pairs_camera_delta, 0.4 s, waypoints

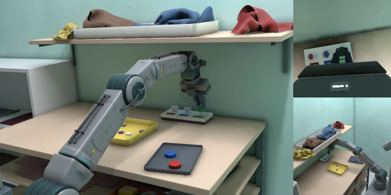R 225 24 1424, 34 73 59, 80 10 -59, 15. Base. Camera 451, -6 -97 -24

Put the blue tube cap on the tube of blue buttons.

position x=-59 y=+39 z=-131 rotation rx=+0.2 ry=+3.5 rz=+0.8 grip=+31 | base forward=+0 left=+0 turn_left=+0.0
